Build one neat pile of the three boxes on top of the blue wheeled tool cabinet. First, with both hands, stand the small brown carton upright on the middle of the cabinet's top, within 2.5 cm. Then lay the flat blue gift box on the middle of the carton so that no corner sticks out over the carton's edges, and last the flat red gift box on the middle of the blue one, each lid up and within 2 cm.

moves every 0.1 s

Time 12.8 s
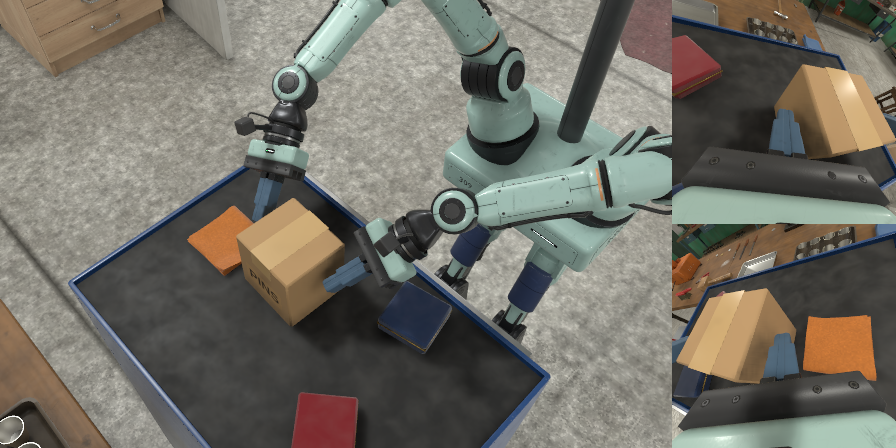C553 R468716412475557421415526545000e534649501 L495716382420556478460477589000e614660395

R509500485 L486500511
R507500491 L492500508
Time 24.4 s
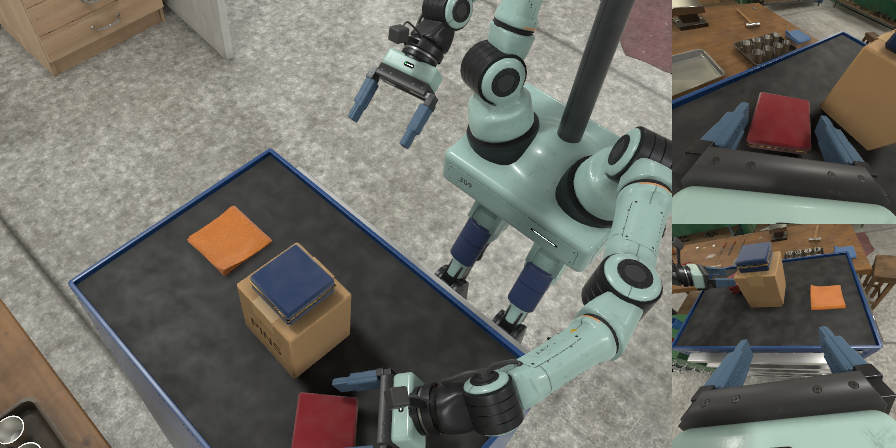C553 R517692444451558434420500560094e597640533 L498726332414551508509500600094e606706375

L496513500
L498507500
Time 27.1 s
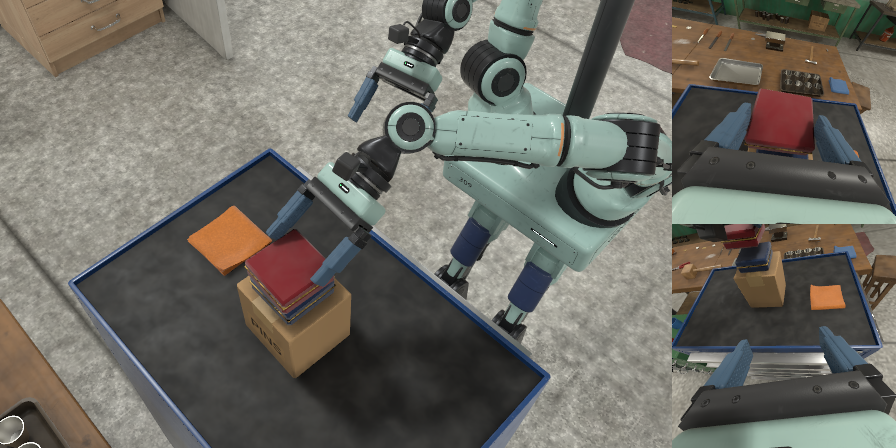C553 R517692444451558434420500560094e597640533 L485681372434551444436501577089e597661406

L498519508
L499512502
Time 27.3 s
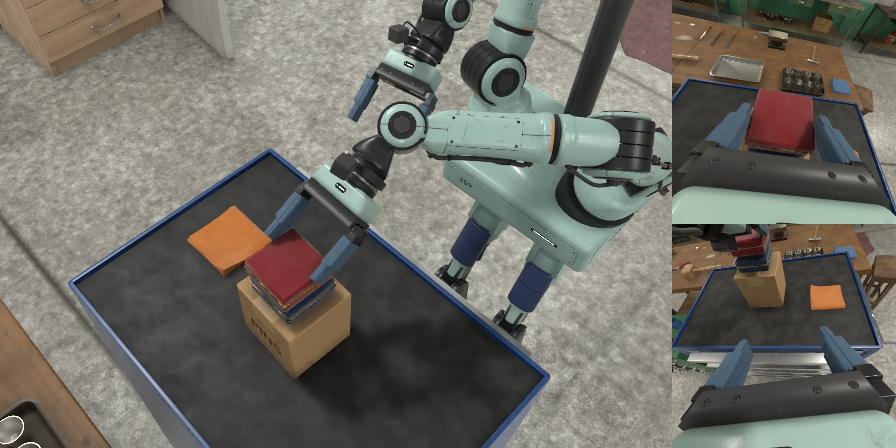C553 R517692444451558434420500560094e597640533 L484686375436551442433500574089e597661406

hold
hold
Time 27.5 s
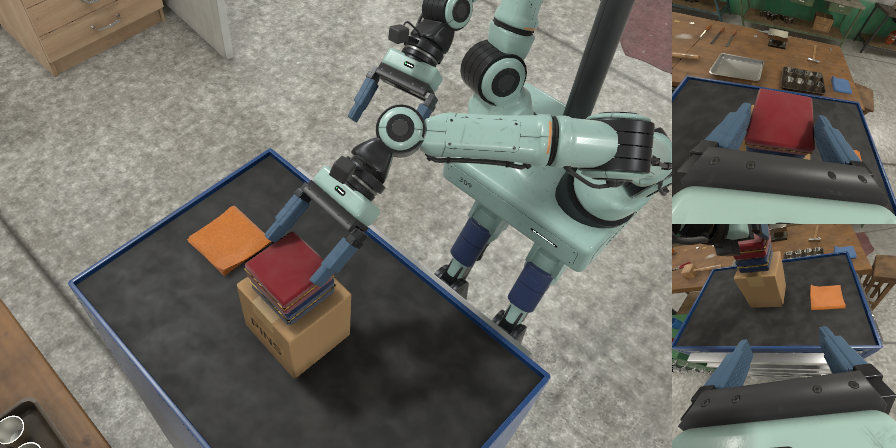C553 R517692444451558434420500560094e597640533 L484687375436551442433500574089e596661406

hold
L500501500500500500510
hold
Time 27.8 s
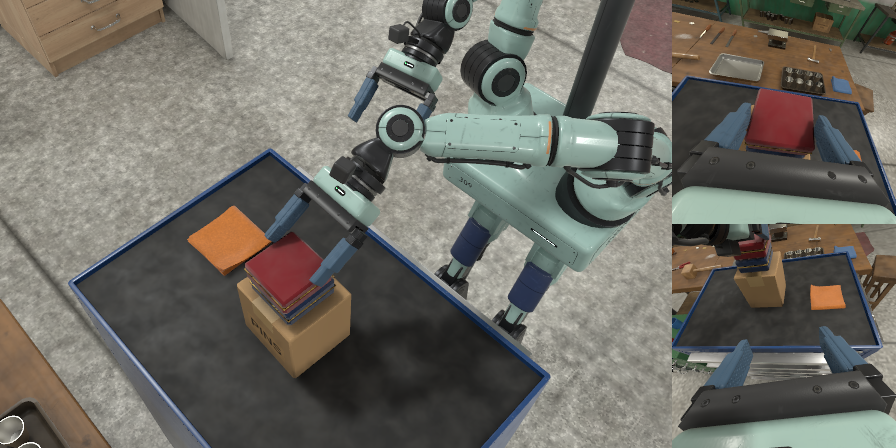C553 R517692444451558434420500560094e597640533 L484687376436550442433500574089e596661406

hold
hold
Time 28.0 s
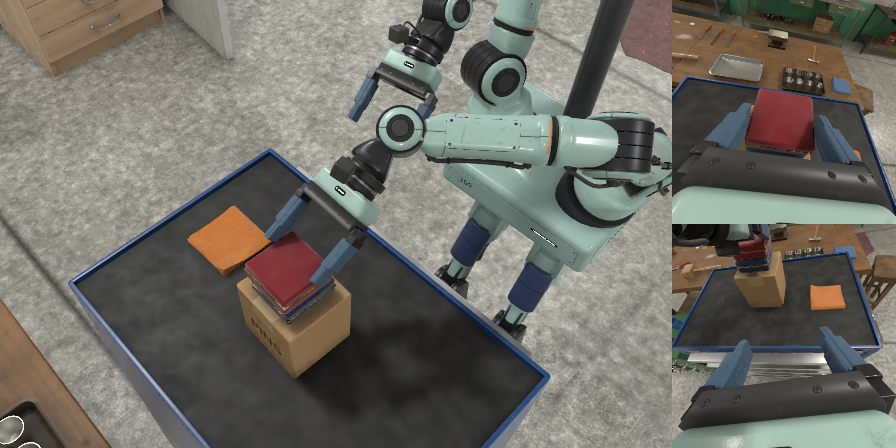C553 R517692444451558434420500560094e597640533 L484687376436550442433500574089e597661406

hold
hold
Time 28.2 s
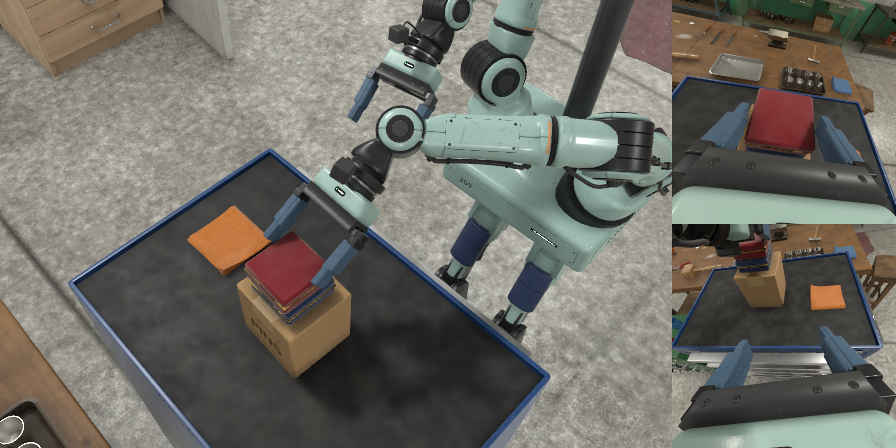C553 R517692444451558434420500560094e597640533 L484688375436550442433500574094e596661406

L500497501
L502486502
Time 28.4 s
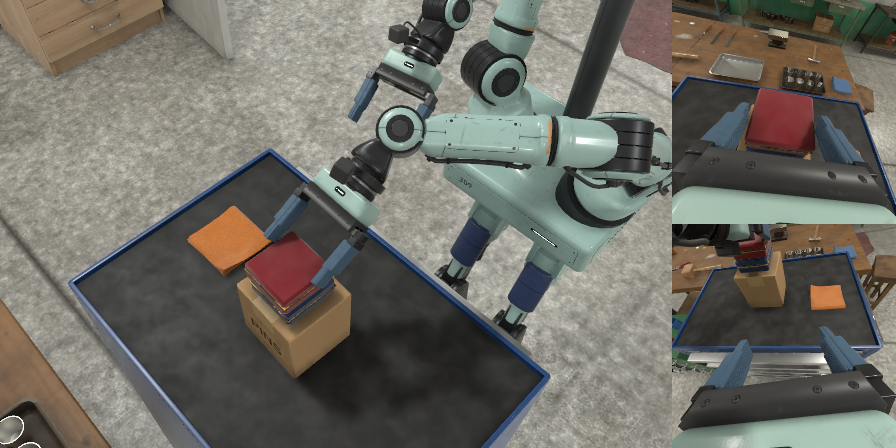C553 R517692444451558434420500560094e597640533 L484688375436551442433500574094e596661406

L506474506
L519465516
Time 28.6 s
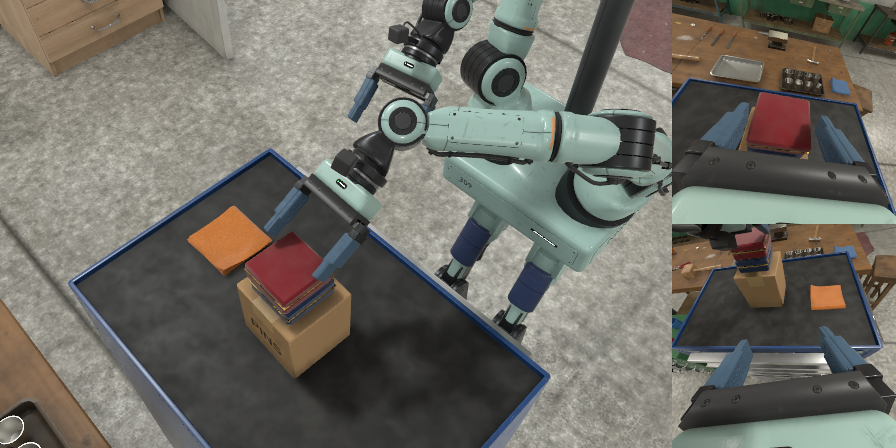C553 R517692443451558434420500560094e597640533 L485683376436550442433500574094e597661407

L532465528
L544471539
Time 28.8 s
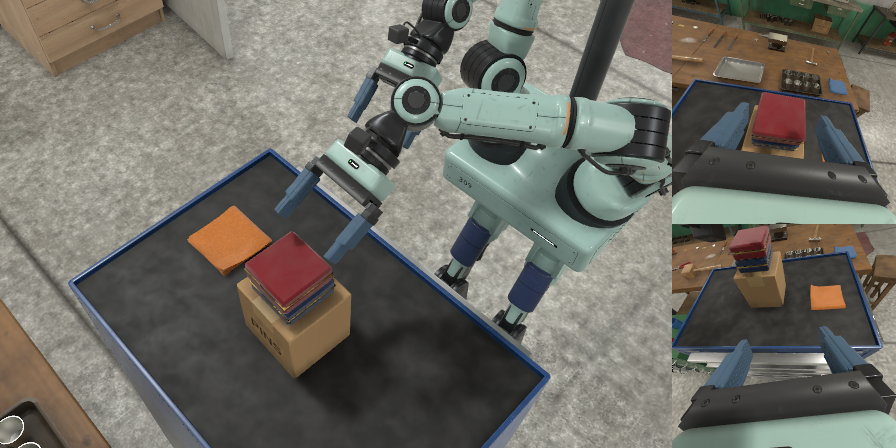C553 R517692443451558434420500560094e597640533 L490677381436550442433500574094e601657408

L549478543
L545485539
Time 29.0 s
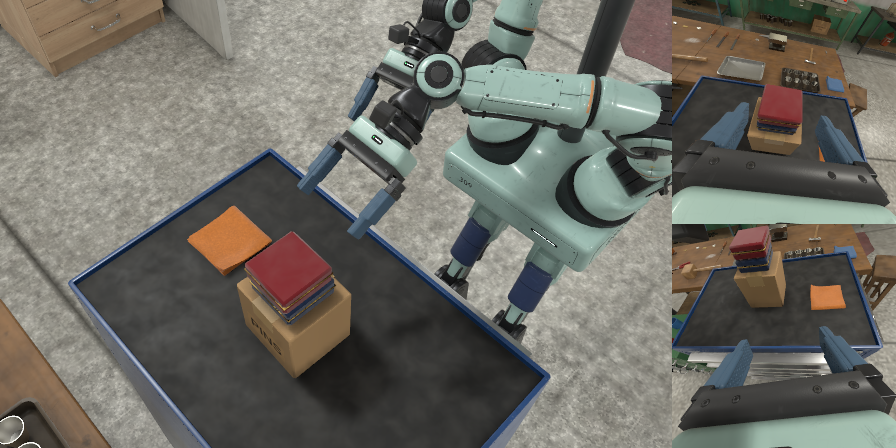C553 R517692444451558434420500560094e597640533 L498673389436550442433500574094e608652410

L537489532
L523494520
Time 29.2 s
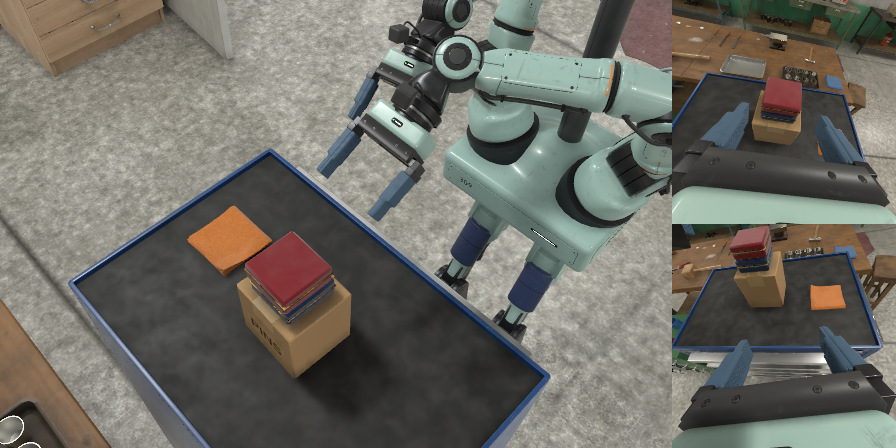C553 R517692444451558434420500560094e597640533 L504671394436550442433500574094e614648412

hold
hold
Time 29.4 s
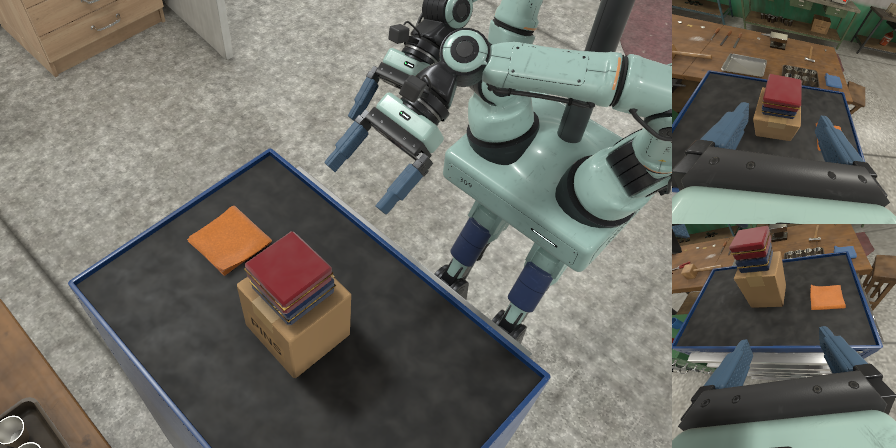C553 R517692444451558434420500560094e597640533 L506671395436550442433500574094e616646413

hold
hold
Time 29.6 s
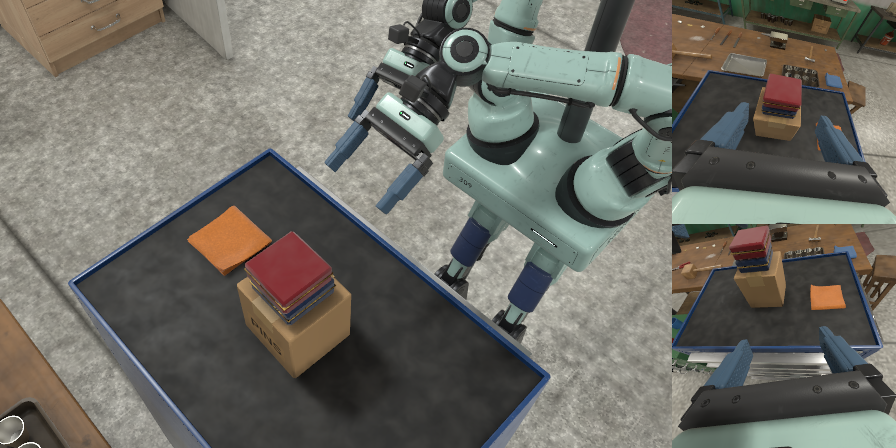C553 R517692444451558434420500560094e597640533 L506671395436550442433500574094e617646413

hold
L501500500
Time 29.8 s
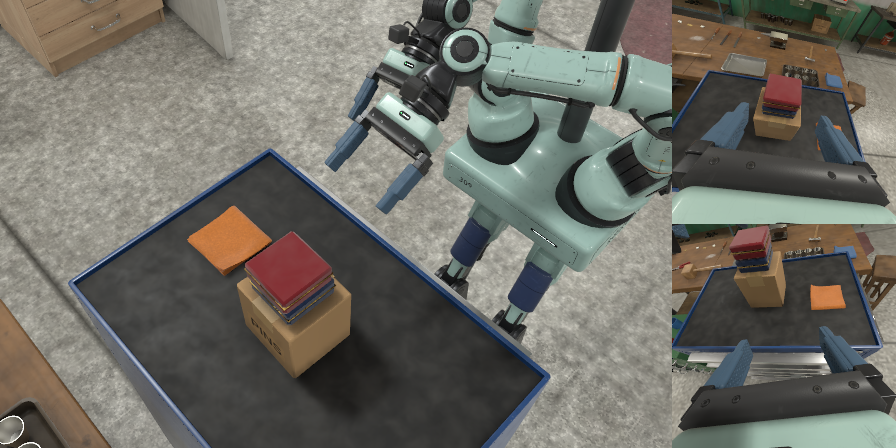C553 R517692444451558434420500560094e597640533 L506671395436550442433500574094e616646413

hold
hold
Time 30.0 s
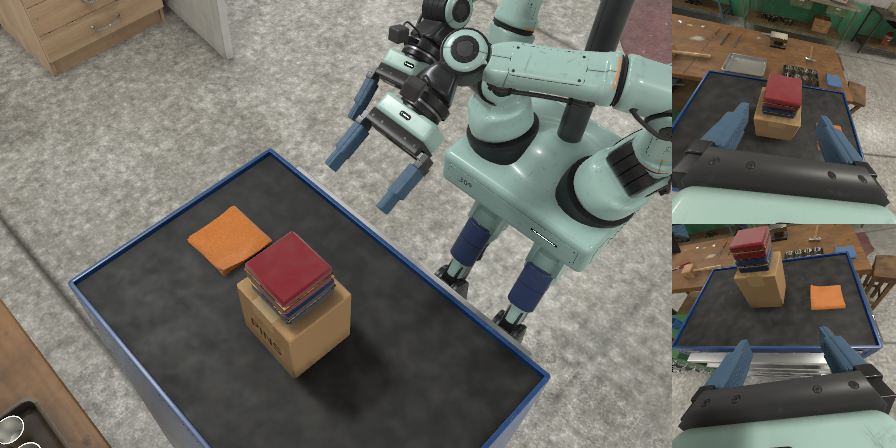C553 R517692444451558434420500560094e597640533 L506671395436550442433500574094e617646413

hold
hold
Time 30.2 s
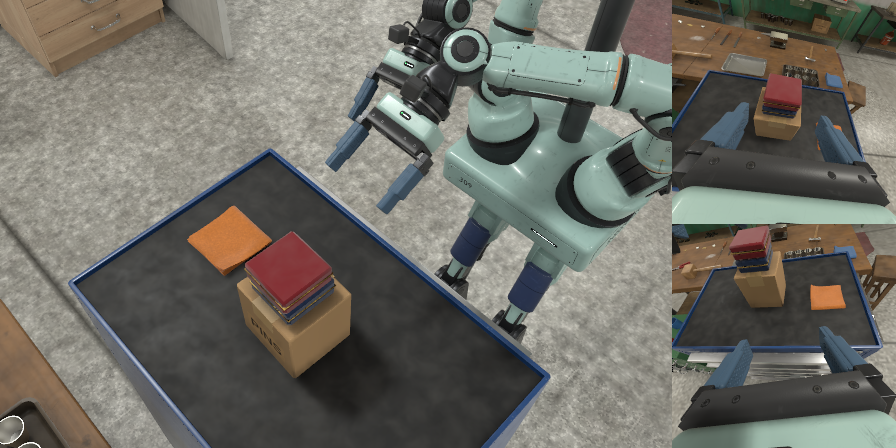C553 R517692444451558434420500560094e597640533 L506671395436551442433500574094e617646413

done
